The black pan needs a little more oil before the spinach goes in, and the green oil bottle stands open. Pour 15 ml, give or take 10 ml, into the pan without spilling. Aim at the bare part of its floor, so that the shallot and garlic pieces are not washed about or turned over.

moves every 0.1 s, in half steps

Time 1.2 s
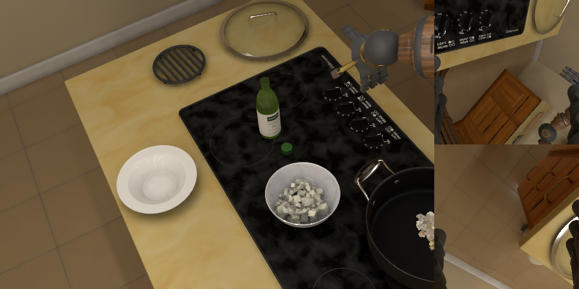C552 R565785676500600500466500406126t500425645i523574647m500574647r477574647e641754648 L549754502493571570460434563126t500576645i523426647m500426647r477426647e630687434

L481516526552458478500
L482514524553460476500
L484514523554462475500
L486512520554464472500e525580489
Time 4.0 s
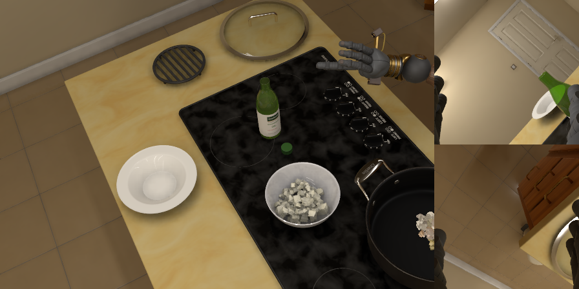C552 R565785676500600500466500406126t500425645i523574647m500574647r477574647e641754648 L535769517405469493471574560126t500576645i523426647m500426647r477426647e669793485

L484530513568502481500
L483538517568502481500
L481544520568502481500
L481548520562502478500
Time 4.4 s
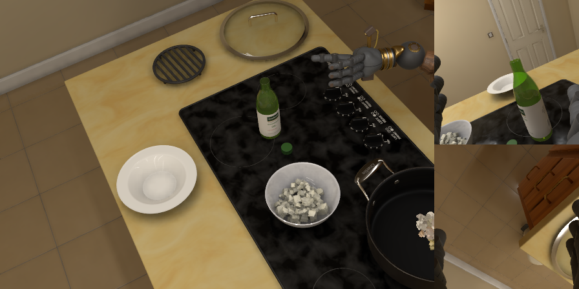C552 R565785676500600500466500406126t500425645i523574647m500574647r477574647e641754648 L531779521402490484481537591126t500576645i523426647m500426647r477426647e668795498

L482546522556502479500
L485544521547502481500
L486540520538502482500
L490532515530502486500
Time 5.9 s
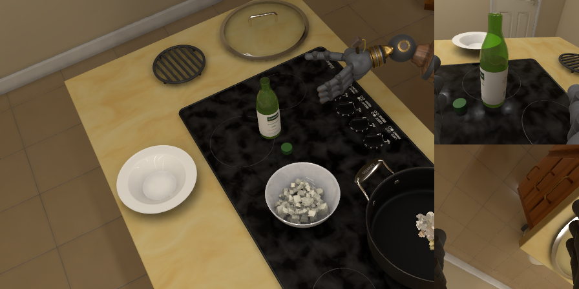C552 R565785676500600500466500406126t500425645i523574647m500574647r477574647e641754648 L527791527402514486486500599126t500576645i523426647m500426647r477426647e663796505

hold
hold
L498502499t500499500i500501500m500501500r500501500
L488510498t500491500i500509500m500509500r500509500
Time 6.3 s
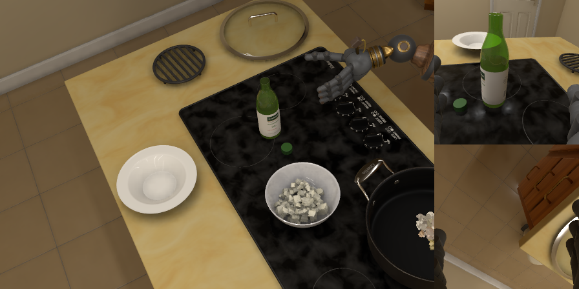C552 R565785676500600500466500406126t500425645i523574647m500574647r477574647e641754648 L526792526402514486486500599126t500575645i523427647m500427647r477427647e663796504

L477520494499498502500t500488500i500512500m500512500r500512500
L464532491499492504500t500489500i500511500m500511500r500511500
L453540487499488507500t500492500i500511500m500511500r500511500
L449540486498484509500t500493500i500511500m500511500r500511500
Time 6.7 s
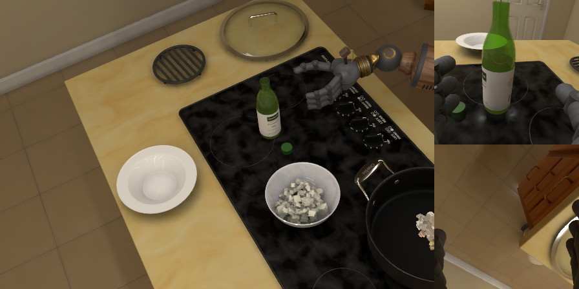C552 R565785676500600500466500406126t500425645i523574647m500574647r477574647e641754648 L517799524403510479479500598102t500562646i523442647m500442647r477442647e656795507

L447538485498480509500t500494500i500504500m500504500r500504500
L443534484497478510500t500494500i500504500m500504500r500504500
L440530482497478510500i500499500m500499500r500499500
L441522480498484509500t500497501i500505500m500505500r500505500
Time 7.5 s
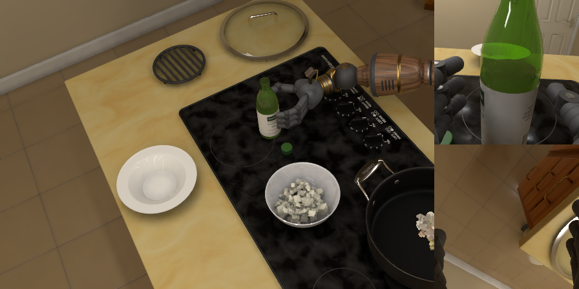C552 R565785676500600500466500406126t500425645i523574647m500574647r477574647e641754648 L494808516408499461461500592082t500550645i523450647m500450647r477450647e628784517

L484500492t500493500i500504500m500504500r500504500
L491500495t500503500i500498500m500498500r500498500
hold
hold
hold
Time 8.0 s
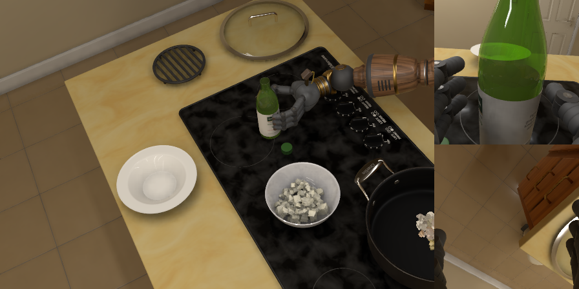C552 R565785676500600500466500406126t500425645i523574647m500574647r477574647e641754648 L492809515408500461461500592085t500552645i523449647m500449647r477449647e625783517

Lt500495500i500504500m500504500r500504500
hold
hold
Li500504500m500504500r500504500
Li500504500m500504500r500504500
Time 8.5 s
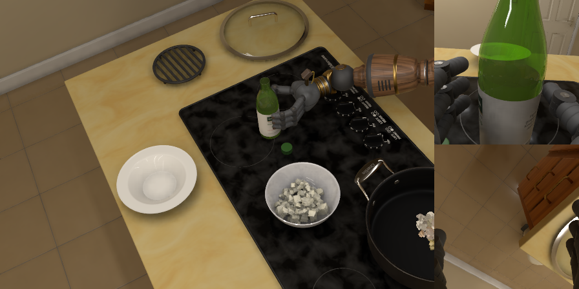C552 R565785676500600500466500406126t500425645i523574647m500574647r477574647e641754648 L492809515408500461461500592076t500547645i523454647m500454647r477454647e625783517

Li500504500m500504500r500504500
Lt500498500i500505500m500505500r500505500
Lt500497500
Li500505500m500505500r500505500
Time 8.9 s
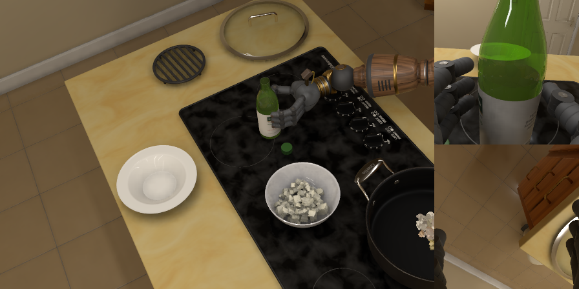C552 R565785676500600500466500406126t500425645i523574647m500574647r477574647e641754648 L492809515408500461461500592069t500546645i523459647m500459647r477459647e625783517

Lt500497500i500505500m500505500r500505500
Lt500496500i500505500m500505500r500505500
Lt500496500i500505500m500505500r500505500
Lt500496500i500505500m500505500r500505500
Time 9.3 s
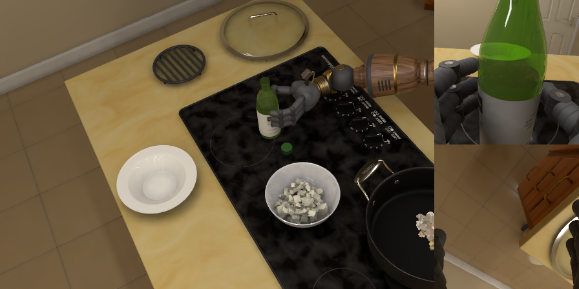C552 R565785676500600500466500406126t500425645i523574647m500574647r477574647e641754648 L492809515408500461461500592060t500542645i523464647m500465647r477465647e625783517

Lt500495500i500505500m500505500r500505500
Lt500500499i500501500m500501500r500501500
Lt500493499i500503499m500503499r500503499
Lt500485497i500507498m500507498r500507498
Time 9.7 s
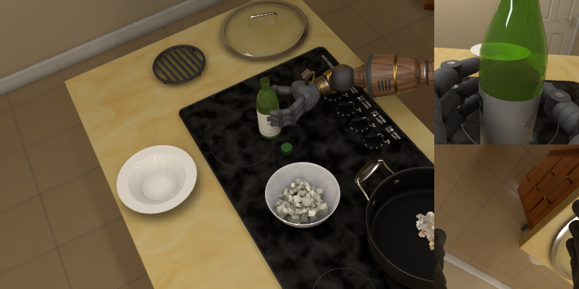C552 R565785676500600500466500406126t500425645i523574647m500574647r477574647e641754648 L492809515408500461461500592057t500541645i523466647m500466647r477466647e625783517

Lt500479496i500511498m500510498r500510498
Lm500510498
Lt500479496i500512498m500512498r500511498
Lr500512498
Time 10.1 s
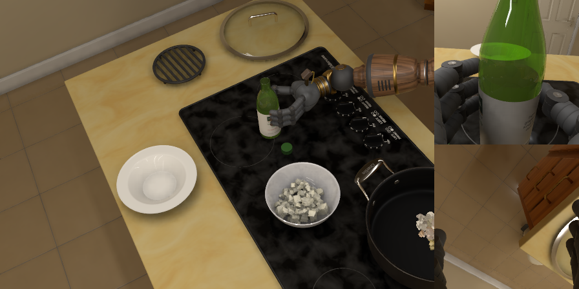C552 R565785676500600500466500406126t500425645i523574647m500574647r477574647e641754648 L492809515408500461461500592054t500539644i523467646m500467646r477467646e625783517

hold
hold
L501480498
L504460495
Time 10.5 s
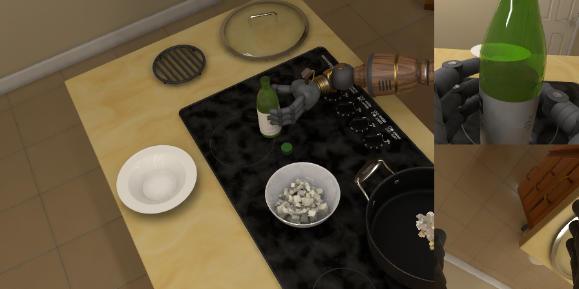C552 R564785676500600500466500406126t500425645i523574647m500574647r477574647e641754648 L492806515408500461461500592054t500539644i523467646m500468646r477468646e626783516

L508438481
L515426466502496501500
L524426449503486503500
L529436436505476504500
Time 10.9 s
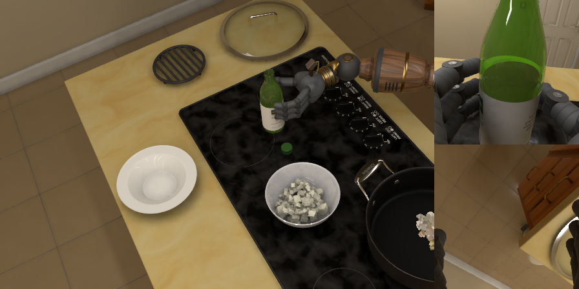C552 R565785676500600500466500406126t500425645i523574647m500574647r477574647e641754648 L496792506411500455455498589054t500539644i523467646m500468646r477468646e630786510

L527452436509472505500
L523464441514470509500
L522474448517468511500
L521478450518468512500
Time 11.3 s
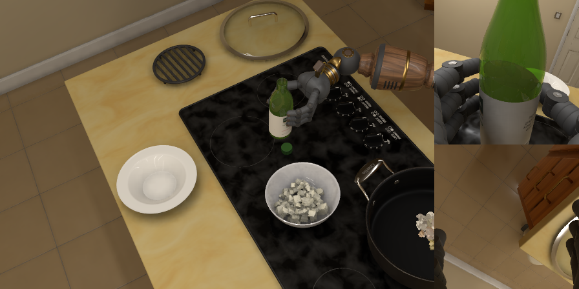C552 R565785676500600500466500406126t500425645i523574647m500574647r477574647e641754648 L502785493424501436436486576054t500539644i523467646m500468646r477468646e629785507

L521482450519470515500
L521484453519470515500
L521488453519470515500
L518488453517472517500
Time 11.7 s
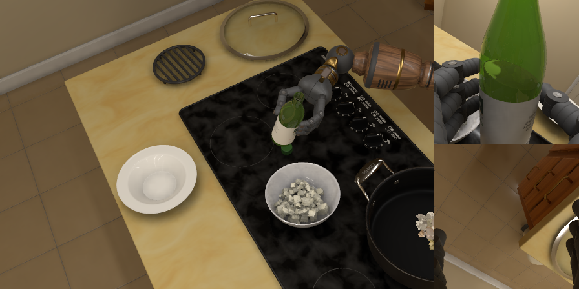C552 R565785676500600500466500406126t500425645i523574647m500574647r477574647e641754648 L506782481440504420424468556054t500539644i523467646m500468646r477468646e625783506

L518490453517472517500
L519490451518472520500
L522492451518474520500
L522492451518474520500
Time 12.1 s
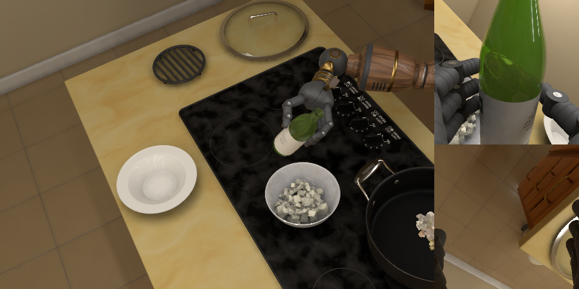C552 R565785676500600500466500406126t500425645i523574647m500574647r477574647e641754648 L511781470456508410420450534054t500539644i523467646m500468646r477468646e621780504

L521492450516474521500
L522494448516474521500
L522496445515474523500
L522496445514476524500
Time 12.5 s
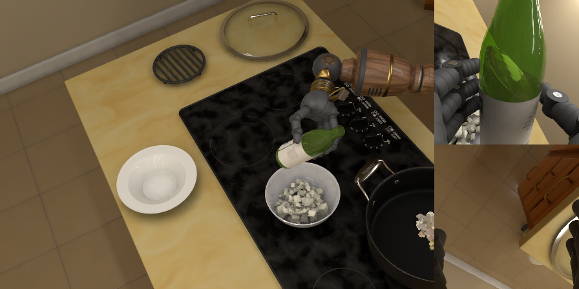C552 R565785676500600500466500406126t500425645i523574647m500574647r477574647e641754648 L516781458473513405426434512054t500539644i523467646m500468646r477468647e616776499

L524498442514476524500
L525498438515478526500
L528500435514478527500
L530504432513480529500
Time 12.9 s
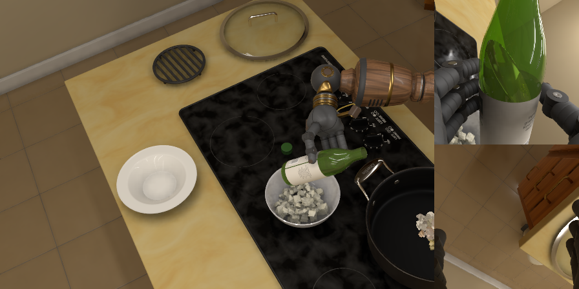C552 R565785676500600500466500406126t500425645i523574647m500574647r477574647e641754648 L522781443487519403440420493054t500539644i523467646m500467646r477468647e615773491

L530506429510482529500
L531506427508484528500
L530506432508488525500
L526504441506494521500
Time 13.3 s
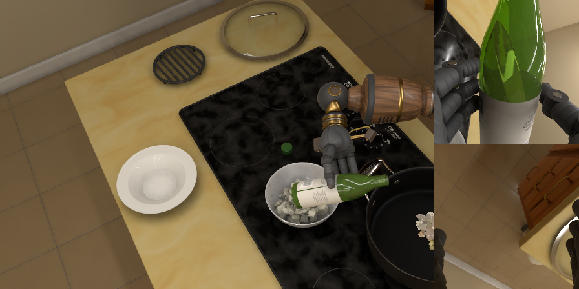C552 R565785675500600500466500406126t500425645i523574647m500574647r477574647e641754648 L528784428493523403459411482054t500539644i523467646m500467646r477467647e618771480

L520504457504498514500
L514502470502498510500
L507500485
hold
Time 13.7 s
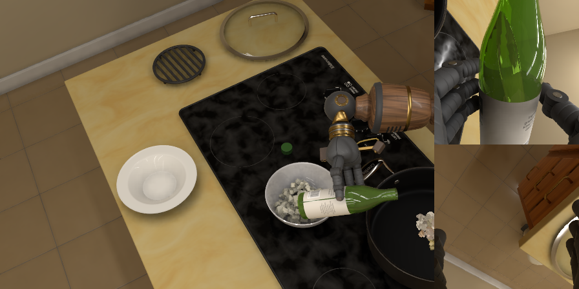C552 R565785675500600500466500406126t500425645i523574647m500574647r477574647e641754648 L530785422492524403464409480054t500539644i523467646m500467647r477467647e621770473

hold
hold
hold
hold
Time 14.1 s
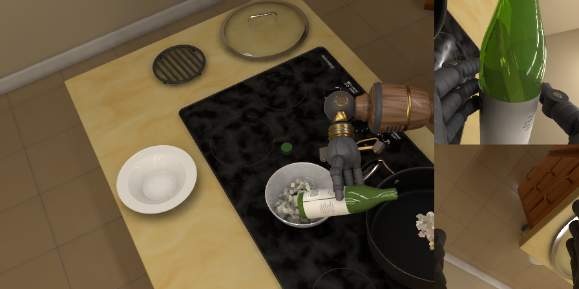C552 R565785676500600500466500406126t500425645i523574647m500574647r477574647e641754648 L530785422492524403464409480054t500539644i523467646m500467646r477467647e621770473

L504496501
hold
hold
hold
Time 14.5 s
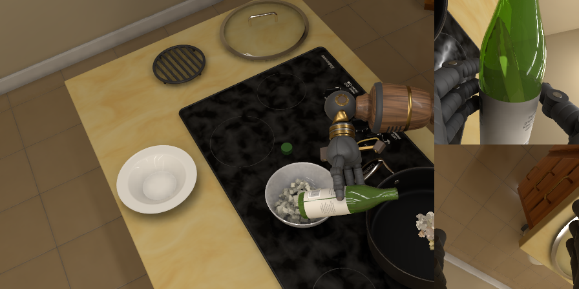C552 R565785676500600500466500406126t500425645i523574647m500574647r477574647e641754648 L531785422492524403464409480054t500539644i523467646m500467647r477467647e621770473

hold
hold
L500496503502500507500
L501496506503500513500
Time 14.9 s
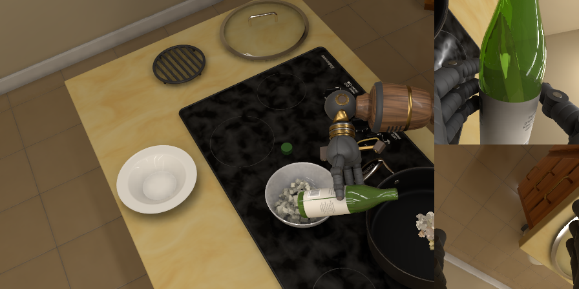C552 R565785675500600500466500406126t500425645i523574647m500574647r477574647e641754648 L530785422491525404467408479054t500539644i523467646m500467647r477467647e621770473

L499496507501500514500
L501498508503500515500
L501498508503500515500
L502496507501500514500
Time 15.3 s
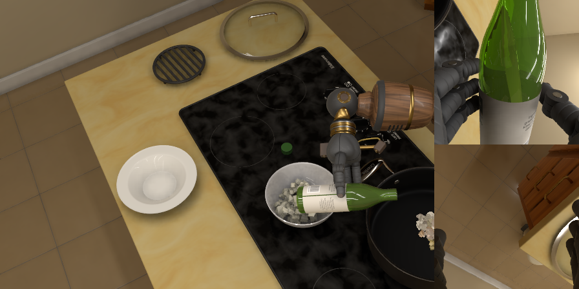C552 R565785676500600500466500406126t500425645i523574647m500574647r477574647e641754648 L530785424489526404477405477054t500539644i523467646m500467647r477467647e622770472

L502496507501500511500
L502498504502500510500
L500498503501500508500
L502496501501500506500
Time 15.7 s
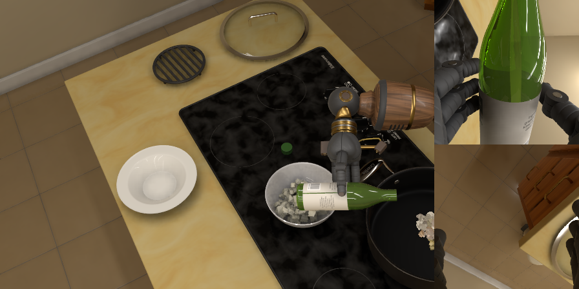C552 R565785676500600500466500406126t500425645i523574647m500574647r477574647e641754648 L530785425487526404483404477054t500539644i523467646m500467647r477467647e623771472

L502496501501500506500
hold
hold
hold
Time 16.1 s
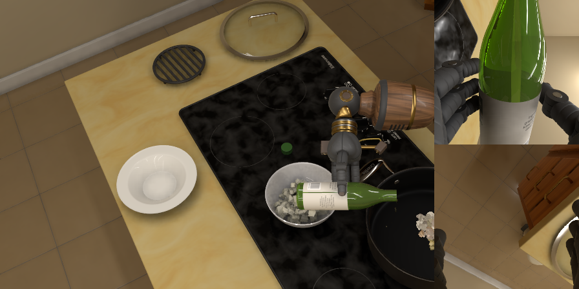C552 R565785676500600500466500406126t500425645i523574647m500574647r477574647e641754648 L530784425486526404485404476054t500539644i523467646m500467647r477467647e624771472

hold
hold
hold
hold
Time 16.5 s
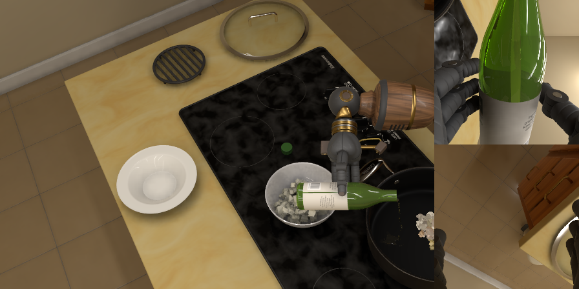C552 R565785676500600500466500406126t500425645i523574647m500574647r477574647e641754648 L530785425486526404485404476054t500539644i523467646m500467647r477467647e624771472

hold
hold
hold
hold
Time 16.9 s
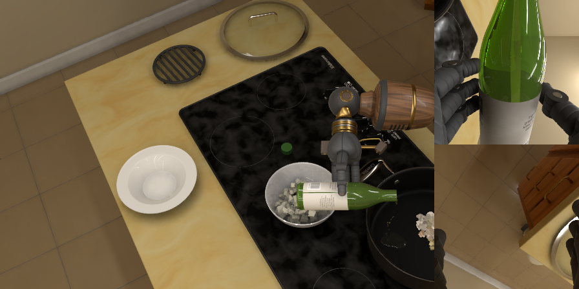C552 R565785676500600500466500406126t500425645i523574647m500574647r477574647e641754648 L530785425486526404485404476054t500539644i523467646m500467647r477467647e624771472

hold
hold
hold
hold
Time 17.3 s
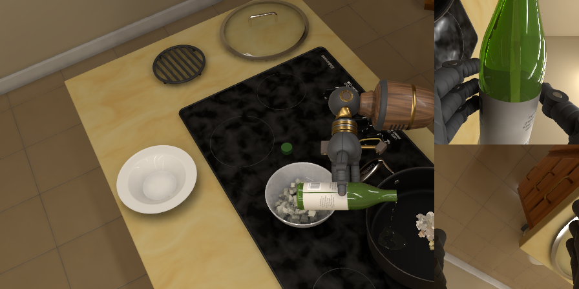C552 R565785676500600500466500406126t500425645i523574647m500574647r477574647e641754648 L530785425486526404485404476054t500539644i523467646m500467647r477467647e624771472

hold
hold
hold
hold
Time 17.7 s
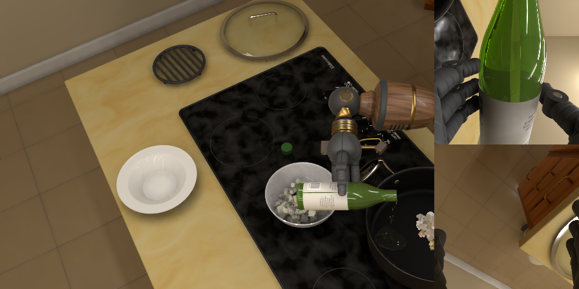C552 R565785676500600500466500406126t500425645i523574647m500574647r477574647e641754648 L530785425486526404485404476054t500539644i523467646m500467647r477467647e624771472

L503498500499500492500
L506498499497500482500
L507496501496500473500
L506496505494500469500
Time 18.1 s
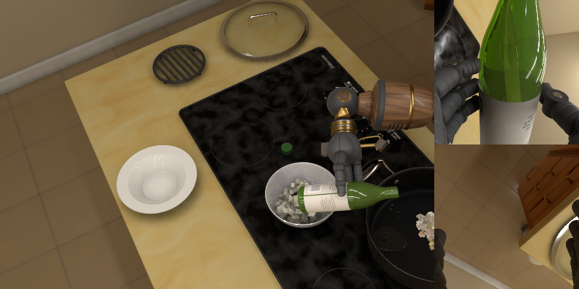C552 R565785675500600500466500406126t500425645i523574647m500574647r477574647e641754648 L531784425491525404469407479054t500539644i523467646m500467647r477467647e623771473

L493492528494502472500
L478488555495504478500
L470484574492508478500
L468486580490512474500
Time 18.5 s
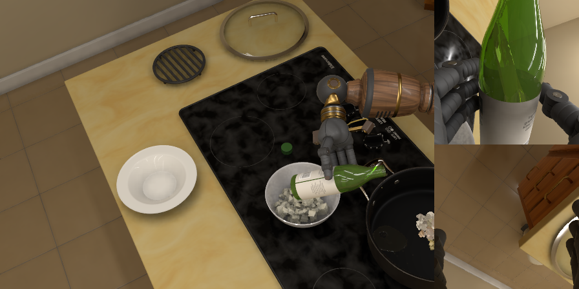C552 R565785676500600500466500406126t500425645i523574647m500574647r477574647e641754648 L526783437491522403450414485054t500539644i523467646m500467647r477467647e617772483

L470486577490516471500
L474490569489518473500
L476494563489520475500
L477494559488522477500
